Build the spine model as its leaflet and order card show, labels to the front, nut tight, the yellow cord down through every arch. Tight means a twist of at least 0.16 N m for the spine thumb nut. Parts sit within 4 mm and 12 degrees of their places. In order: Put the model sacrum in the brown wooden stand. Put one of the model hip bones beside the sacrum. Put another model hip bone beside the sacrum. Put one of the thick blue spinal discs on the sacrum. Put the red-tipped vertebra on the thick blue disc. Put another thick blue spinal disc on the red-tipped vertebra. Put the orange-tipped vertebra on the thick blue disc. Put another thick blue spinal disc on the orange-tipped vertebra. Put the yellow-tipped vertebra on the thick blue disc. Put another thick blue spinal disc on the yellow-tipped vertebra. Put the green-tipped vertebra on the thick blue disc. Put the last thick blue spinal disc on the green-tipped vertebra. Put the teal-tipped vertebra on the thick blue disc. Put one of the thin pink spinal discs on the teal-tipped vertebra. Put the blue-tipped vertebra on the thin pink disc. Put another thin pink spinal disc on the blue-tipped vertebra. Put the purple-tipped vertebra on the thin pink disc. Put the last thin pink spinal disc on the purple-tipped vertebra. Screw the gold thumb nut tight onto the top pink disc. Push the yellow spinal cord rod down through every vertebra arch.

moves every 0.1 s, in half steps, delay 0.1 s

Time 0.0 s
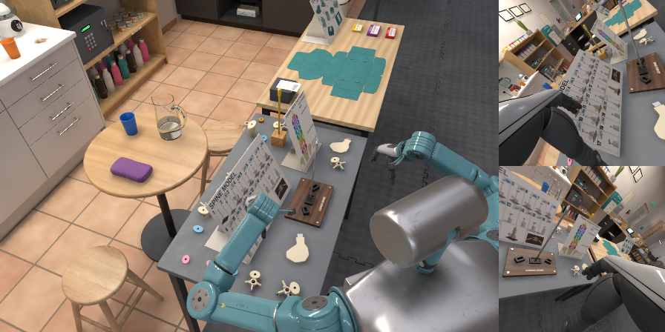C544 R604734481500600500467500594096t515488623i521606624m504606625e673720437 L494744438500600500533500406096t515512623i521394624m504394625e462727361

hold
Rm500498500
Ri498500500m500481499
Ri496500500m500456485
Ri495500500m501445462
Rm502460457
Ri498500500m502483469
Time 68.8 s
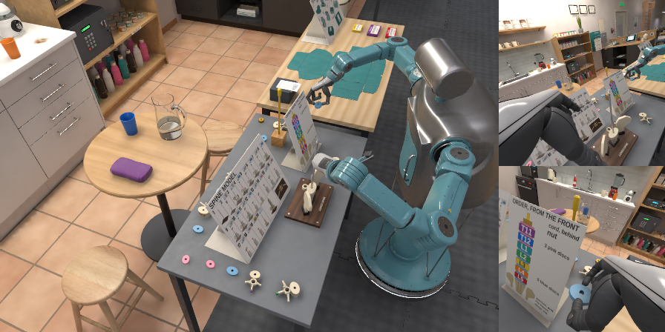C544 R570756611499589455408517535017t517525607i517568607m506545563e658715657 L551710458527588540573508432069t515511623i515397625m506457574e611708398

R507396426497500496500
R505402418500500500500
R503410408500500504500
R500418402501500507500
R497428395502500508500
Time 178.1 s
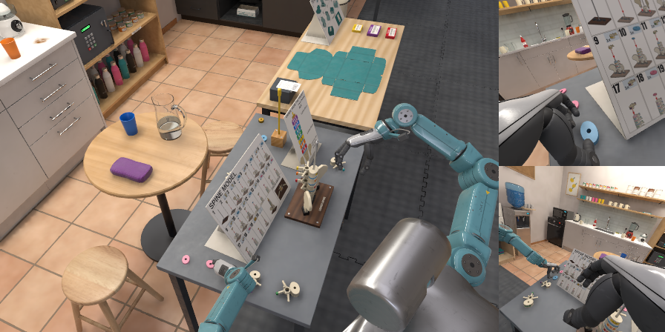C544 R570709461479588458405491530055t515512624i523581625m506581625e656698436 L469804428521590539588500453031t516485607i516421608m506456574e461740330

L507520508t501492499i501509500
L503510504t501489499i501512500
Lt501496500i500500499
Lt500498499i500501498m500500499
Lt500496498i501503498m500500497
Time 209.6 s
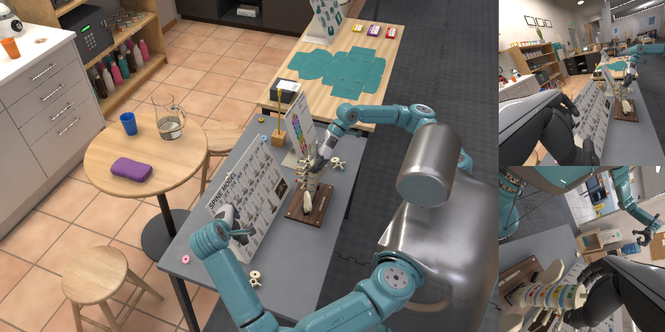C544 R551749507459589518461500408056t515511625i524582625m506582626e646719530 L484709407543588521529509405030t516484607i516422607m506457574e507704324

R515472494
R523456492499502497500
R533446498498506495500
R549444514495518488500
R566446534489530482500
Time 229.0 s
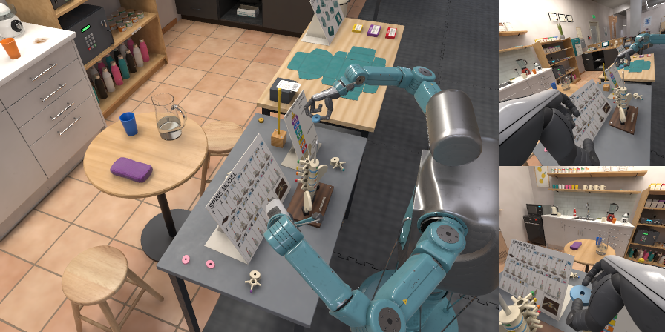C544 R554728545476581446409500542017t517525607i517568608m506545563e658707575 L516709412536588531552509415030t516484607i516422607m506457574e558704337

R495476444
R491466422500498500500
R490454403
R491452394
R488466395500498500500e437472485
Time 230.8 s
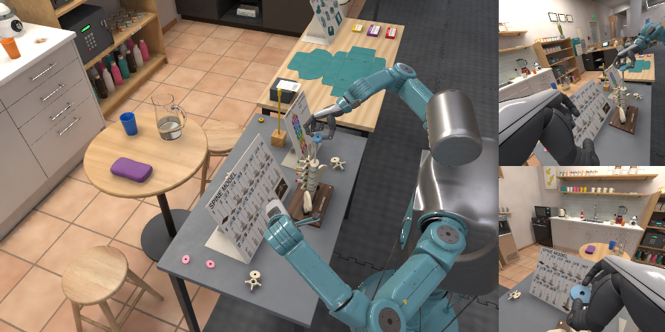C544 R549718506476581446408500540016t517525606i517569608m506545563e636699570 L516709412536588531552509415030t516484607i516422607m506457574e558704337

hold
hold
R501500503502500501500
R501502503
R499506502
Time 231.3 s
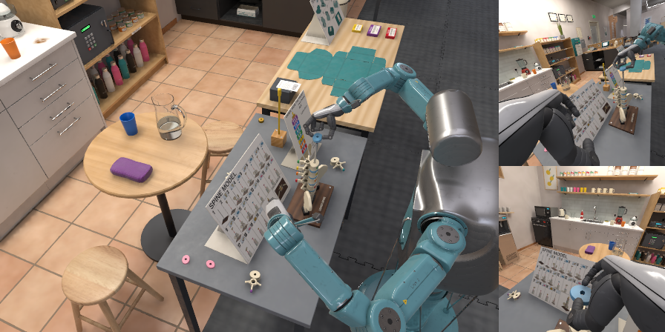C544 R549718506476581446408499540016t517526606i517569609m506545563e636699570 L516709412536588531552509415030t516484607i516422607m506457574e558704337

R500510500
R500512500
R500512500
R500510500
R500510500
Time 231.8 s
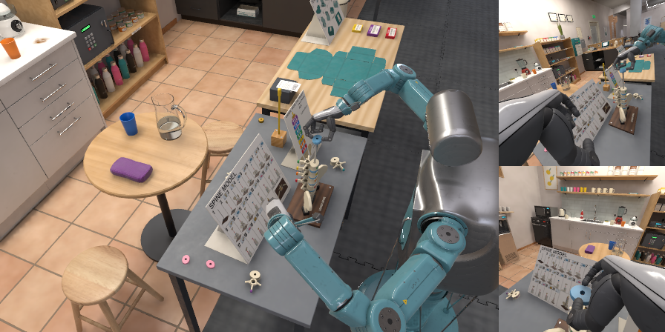C544 R549720506476581447408499540016t517526606i517569609m506545563e636701570 L516709412536588531552509415030t516484607i516422607m506457574e558704337

R500512500
hold
R500504500
hold
hold
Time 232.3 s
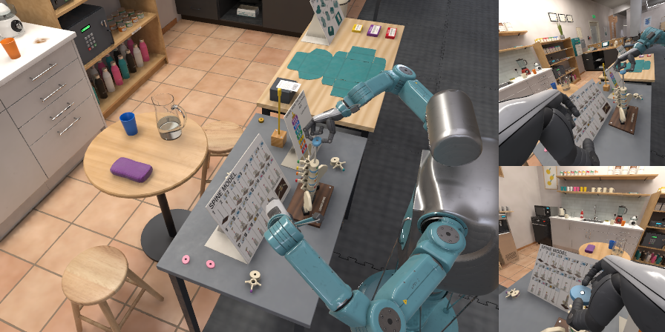C544 R549723506476581447408499540016t517526606i517569609m506545563e636702570 L516709412536588531552509415030t516484607i516422607m506457574e558704337

hold
R500512500
R498530499
R498558499
R500578500e507530504
R500584500498502499500
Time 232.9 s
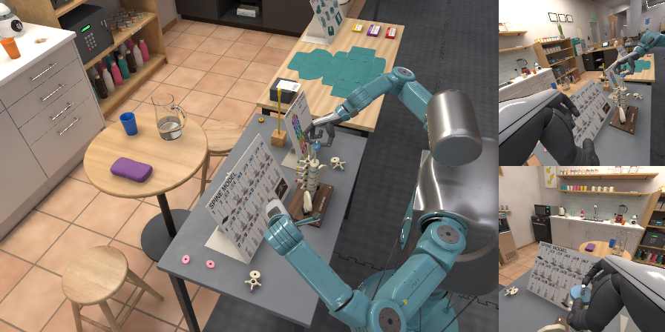C544 R549729506476581447408499540016t517526606i517569609m506545563e637705571 L516709412536588531552509415030t516484607i516422607m506457574e558704337

R500578500
R500562500
R500542500t501504499i501495498
R500522500t500501499i500498499
R498510499t500499500i500501500
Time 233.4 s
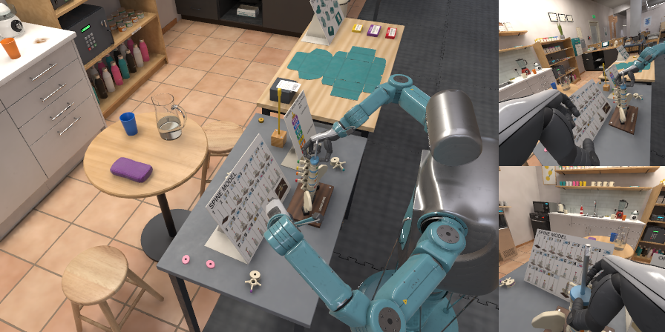C544 R549747506476581446409500541016t517526606i517569609m506545563e638713571 L516709412536588531552509415030t516484607i516422607m506457574e558704337

Ri500502500
R500502500t500498500i500503500
Rt499497500i499503500
Rm500499505
R499498502t500498500m500498507
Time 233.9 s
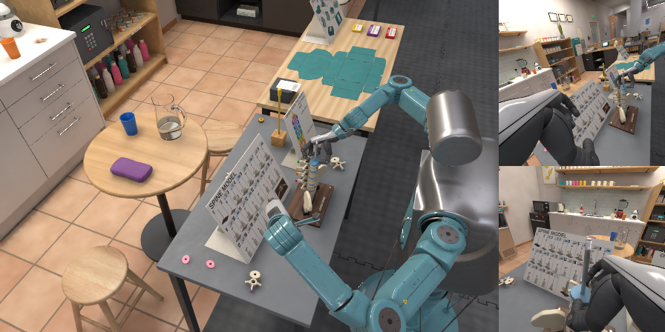C544 R549748506476581446409500541020t517523606i517572608m506545563e638714571 L516709412536588531552509415030t516484607i516422607m506457574e558704337

R502488508i500500499m500498507
R506476517m500500506
R514462528500498500500m500501505
R519458543501494498500
R530476565504484497500
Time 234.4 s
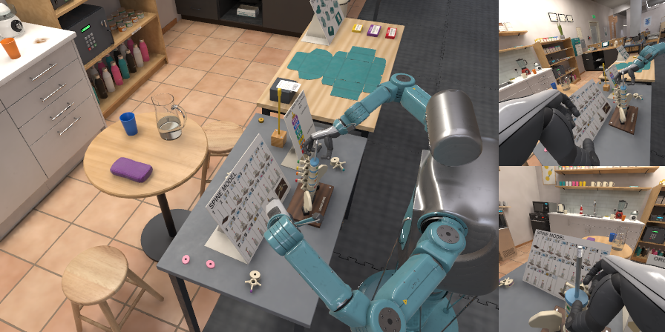C544 R551743510476581446409500541021t517521606i517572607m506543573e641711572 L516709412536588531552509415030t516484607i516422607m506457574e558704337

R537502585504472497500
R542528597504464500500
R542546597504460500500
R536554582504462500500
R527548566504470500500
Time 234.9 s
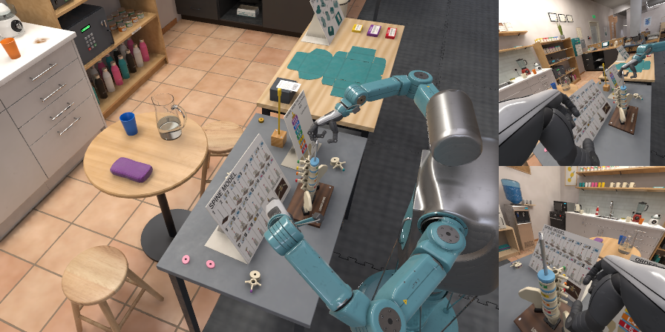C544 R561746531491583445401500517021t517521606i517572607m506544574e659712575 L516709412536588531552509415030t516484607i516422607m506457574e558704337

R519536545504478500500
R513522526503486499500e500500500
R506512510
hold
R500500500
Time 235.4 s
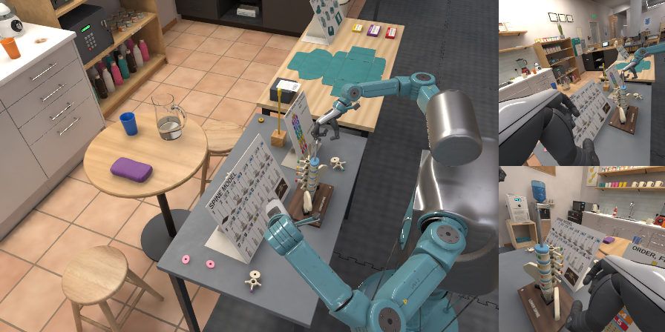C544 R566754542500584446400500499021t517521606i517572607m506544574e662714575 L516709412536588531552509415030t516484607i516422607m506457574e558704337

hold
hold
Rt500498504i500504506m500500504
Rt501490514i501514515m499502521
Rt500478517i504525516m498522542
Rt499472512i506526509m499555544
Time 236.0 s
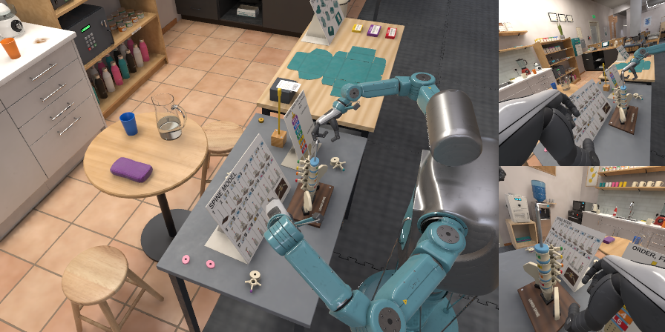C544 R566754542501584446400500499033t517515616i517583620m506543589e662714575 L516709412536588531552509415030t516484607i516422607m506457574e558704337

Rt501478504i505515503m501553528
Rt498488499i504504500m502539507
Rt498495499i502502500m501518500
hold
Rt499504501i501502499m500499500
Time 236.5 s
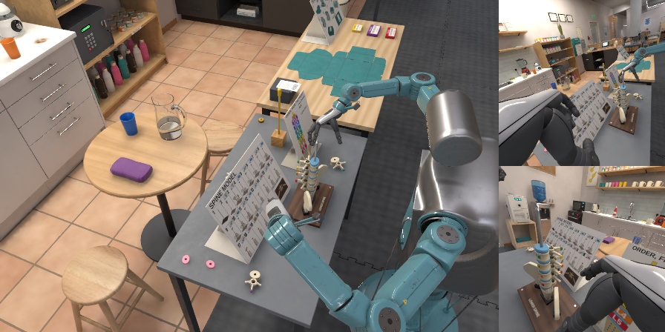C544 R566754542501584446400500499096t515488623i523602626m506605626e662714575 L516709412536588531552509415030t516484607i516422607m506457574e558704337

R503508506502496501500t500511502i500495500m500491500
R508520518502492501500t500513501i500490500m500489500
R516542537503482499500t500512500m500489500
R525562553504472500500t500509500m500489500
R533580569506466501500t500509500i500494499m500489500
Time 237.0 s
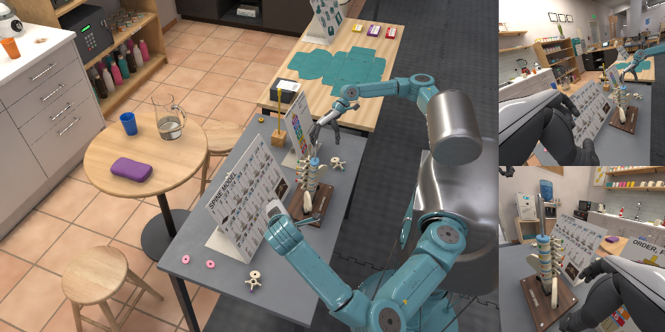C544 R569760548506585448401500490074t515503625i523592626m506593626e661715575 L516709412536588531552509415030t516484607i516422607m506457574e558704337

R536590580506462501500t500505500i500491500m500495500
R537592581506458501500t500503500i500496500m500496500
R538592576506460501500t500498500i500501500m500499500
R533582555505468503500t500503500i500500499m500497500e451530489
R526570531505478503500t500502500i500497500m500499500
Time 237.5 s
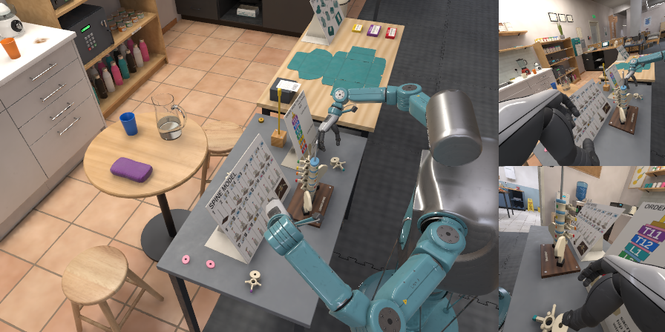C544 R579784568521587456410500457062t515508625i523586626m506584626e652725573 L516709412536588531552509415030t516484607i516422607m506457574e558704337

R518550512504488500500i500499500m500498499
R511534501503494499500t500499500i500499501m501500500
R505518496t500500499i500499500
R502508497m500501500
hold
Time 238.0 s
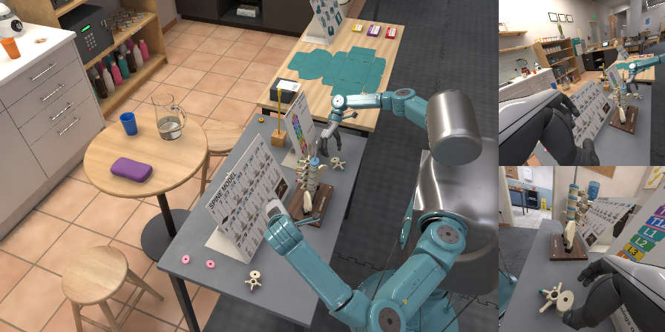C544 R582794570524588460414500449058t515510624i523584626m507583626e648729571 L516709412536588531552509415030t516484607i516422607m506457574e558704337

hold
R503514495t500500501
R507528488
R510538483
R511538481t500503500i500497500m500497500
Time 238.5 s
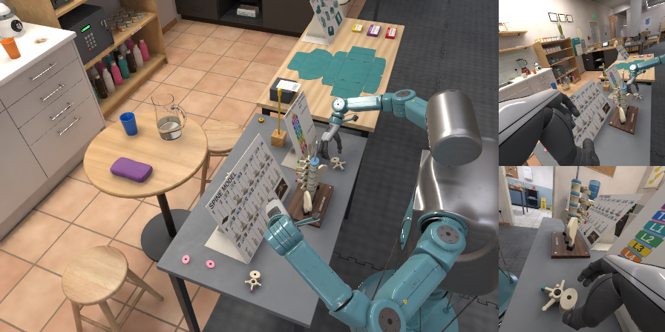C544 R584798568524588460414500449058t515510625i523583625m506583625e649731571 L516709412536588531552509415030t516484607i516422607m506457574e558704337

R508530486t500509500i500492500m500492500
R504516493t500511500i500488500m500488500
R501506498t500511500i500489500m500488500
Rt500502500i500499500m500499500
Rt500506498i500499499m500500499
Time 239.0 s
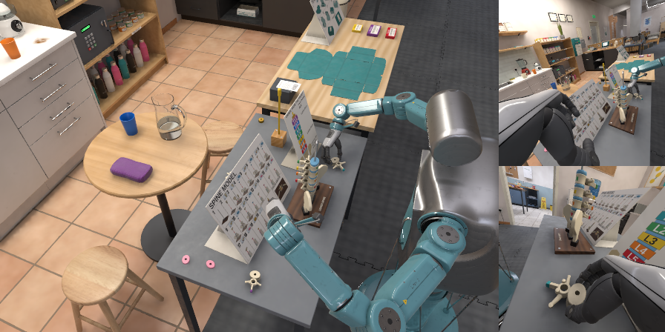C544 R585803566523589460414500449039t515519625i524573626m506572626e650733570 L516709412536588531552509415030t516484607i516422607m506457574e558704337

Rt500511497i499496498m500498498
Rt501512498i499494499m500496499
Rt501512498i499492499m500494499
R500498500t501511498
R500486500m500494499
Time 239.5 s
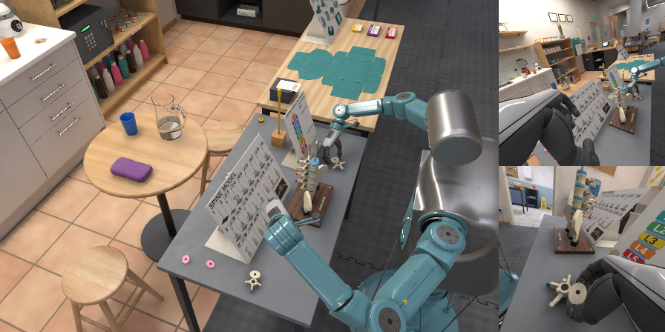C544 R585804566524589460414500449038t515521624i524574625m506573625e650733570 L516709412536588531552509415030t516484607i516422607m506457574e558704337

R500470500t501512498
R497450501500502500500
R493436501498508499500
R483416502498520499500e529456514
R470400504500532500500
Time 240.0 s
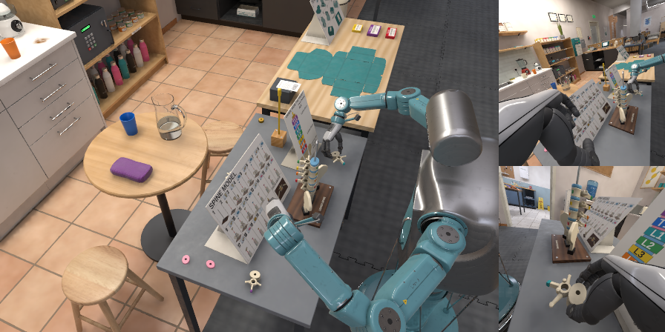C544 R584792566522588459412500453037t515521624i524574625m506572625e653729572 L516709412536588531552509415030t516484607i516422607m506457574e558704337

R461388504500540500500
R456382505500546500500
R453380506500548500500
R451380505498550499500
R447382505497552501500
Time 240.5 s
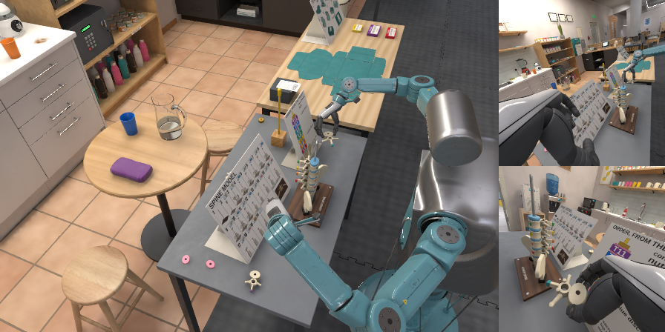C544 R571758567503589454400501495037t515521624i524574625m506572625e662715575 L516709412536588531552509415030t516484607i516422607m506457574e558704337

R444384505499552502500e495462502
R443388507500550500500e484460500
R444392505500548500500
R450410504500544500500
R457426503499536502500
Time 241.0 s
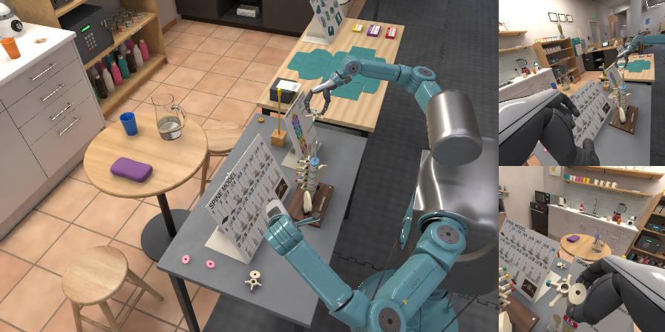C544 R557732569484589456406500535037t515521624i524574625m506572625e659707575 L516709412536588531552509415030t516484607i516422607m506457574e558704337

R471450502499524502500
R483468502500516500500
R490486501
hold
R500500500
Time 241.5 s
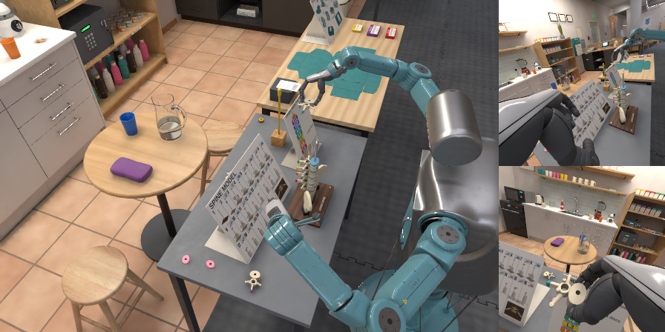C544 R551722569476588460414500551037t515521624i524574625m506572625e653703574 L516709412536588531552509415030t516484607i516422607m506457574e558704337

hold
hold
B500503498
B499509494
B498516489
Rt502512498 B497523484
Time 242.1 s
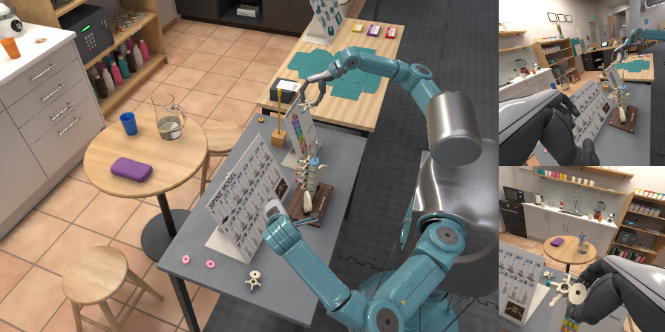C544 R552722569476588460414500552037t515521624i524574625m506572625e653703573 L515709412537588531551509414030t516484607i516422607m506457574e557704336

B496530480
B496536477
B496541473
B495546469
B494551465
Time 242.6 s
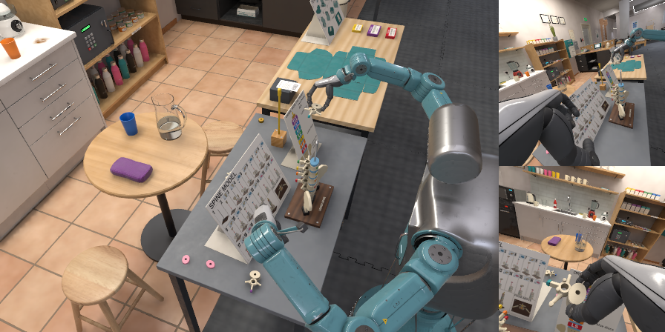C544 R558722559472588462419500559037t516521624i524574625m506572625e659703556 L507709406539588527543509410030t516484607i516422607m506457574e544704328

B494556462
B494560460
B494563458
B494566456
B494568455
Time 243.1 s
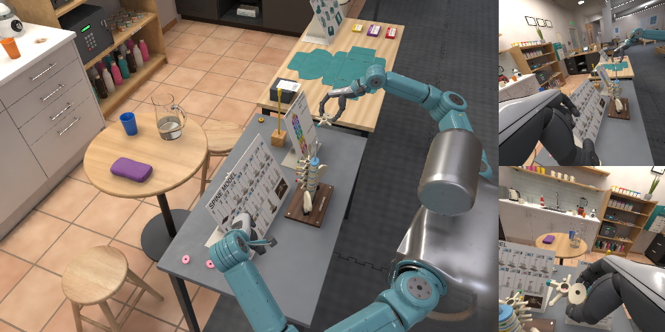C544 R567722542467588467429500571037t516521624i524574625m506572625e666703525 L493709399543588521528509405030t516484607i516422607m506457574e519704316

B494569454
B494570453
B493570453
B493570453
B494569454
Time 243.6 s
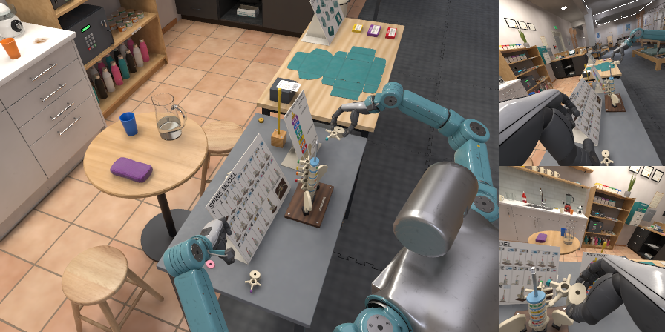C544 R574722520461588474443500582037t516521624i524574625m506572625e668703485 L475709392546588513511509401030t516484607i516422607m506457574e485704307

B494567455
B494565457
B494562459
R500500500 B494558461
B494554463
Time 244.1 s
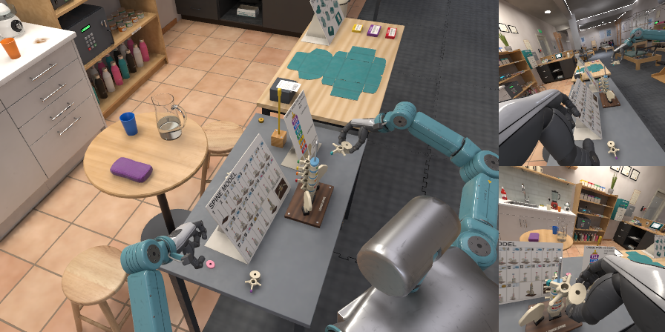C544 R576722499457588481458500591037t516521624i524574625m506572625e663703448 L458709390548588505494509401030t516484607i516422607m506457574e453704304

B495549467
B495544470
B496539474
B496533478
B497527482
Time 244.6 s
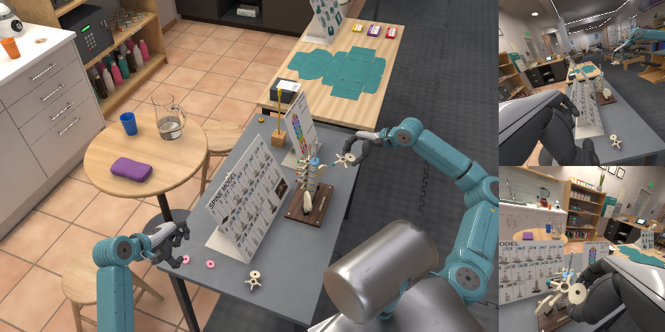C544 R576722483455588486470500595037t516521624i524574625m506572625e655703419 L445709390548588499481509402030t516484607i516422607m506457574e426704306

B497520486
B498514491
B499507495
hold
hold
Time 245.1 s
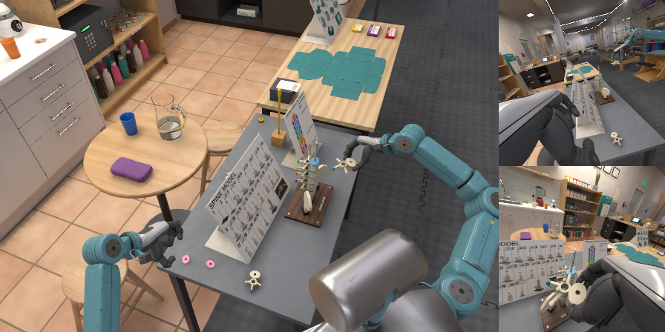C544 R576722479455588487473500596037t516521624i524574625m506572625e653703413 L441709390548588497478509403030t516484607i516422607m506457574e420704307

hold
hold
hold
Rt500512498m500494498
hold
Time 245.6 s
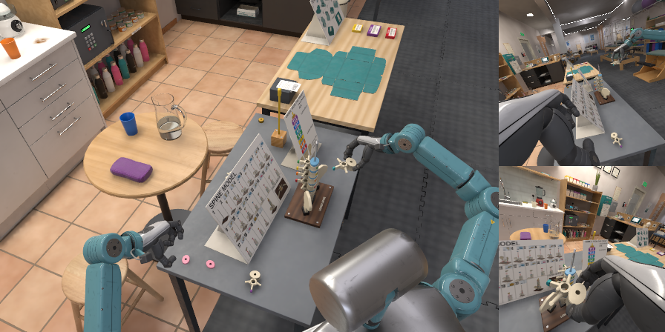C544 R576722480455588487473500596037t516521624i524574625m506572625e653703413 L442709390548588497478509403030t516484607i516422607m506457574e421704307

hold
R491496509500506500500
R479490518500516500500
R461482533500528500500
R446470548500538500500
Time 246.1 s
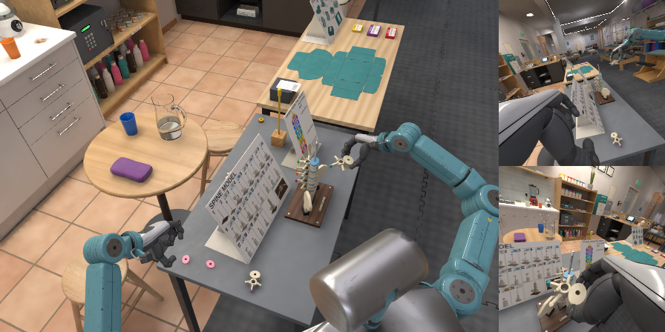C544 R573721482454588491480500598037t515520624i524573625m506572625e651702414 L442709390548588497478509403030t516484607i516422607m506457574e421704307

R436458561501546498500
R435454567501552498500
R438470566500552500500
R444488563502546501500e398468523
R455502553503538499500
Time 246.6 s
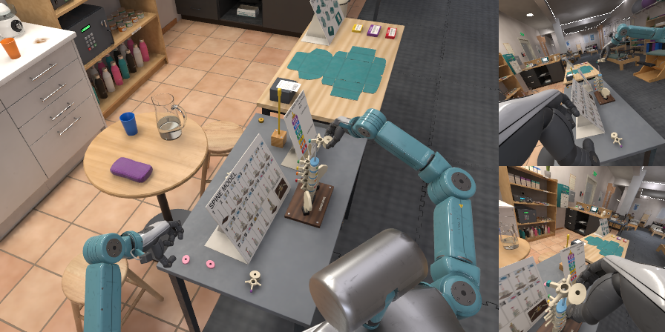C544 R557712499454588509522501597037t515520624i524573625m506572625e628694424 L442709390548588497478509403030t516484607i516422607m506457574e421704307

R468506537503528499500
R483510522501516498500
R493506512500508500500
R498502503
hold
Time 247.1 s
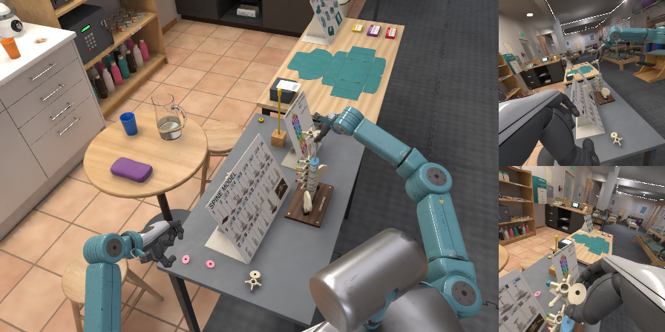C544 R551713507457589518540501592037t515520624i524573625m506572625e612691426 L442709390548588497478509403030t516484607i516422607m506457574e421704307

R500500500503500499500
hold
R500500500500500500500
R500500500
hold
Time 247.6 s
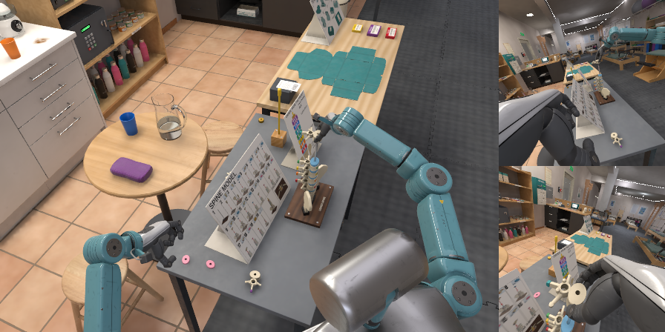C544 R551713507458589519540500592037t515520624i524573625m506572625e612691426 L442709390548588497478509403030t516484607i516422607m506457574e421704307

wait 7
R502500501499500497500
R501502503497502496500
R499506502
R500510500
R501512498
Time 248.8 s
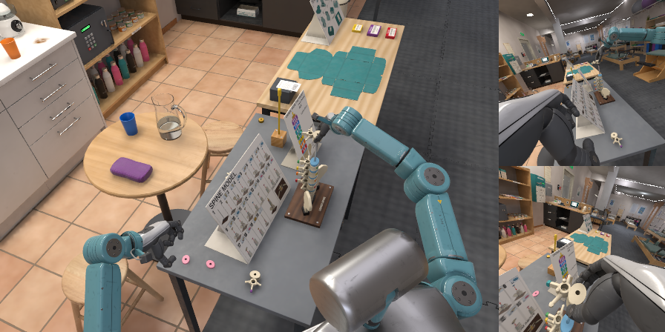C544 R551714507459589518540500591037t515520624i524573625m506572625e611691426 L442709390548588497478509403030t516484607i516422607m506457574e421704307

R500510500
R500510500
R500510500
R500510500
R500508500
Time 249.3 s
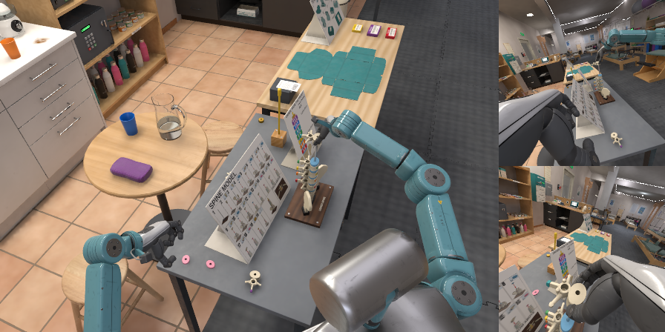C544 R551717507459589518540500591037t515520624i524573625m506572625e612693426 L442709390548588497478509403030t516484607i516422607m506457574e421704307

hold
hold
hold
R500512500
R500528500
R502554501
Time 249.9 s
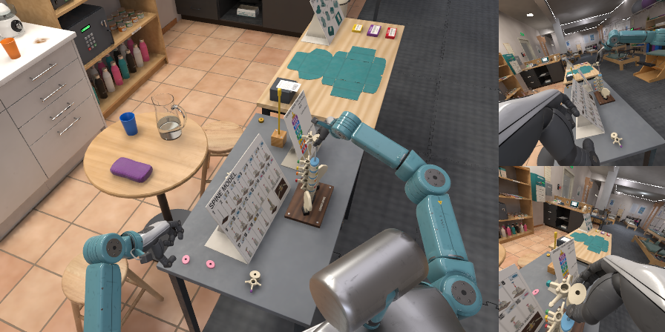C544 R551719507459589518540500591037t515520624i524573625m506572625e612694426 L442709390548588497478509403030t516484607i516422607m506457574e421704307

R500572500
R500578500
R500570500e513526501
R500554500
R500534500t501509499i499494499m500496499
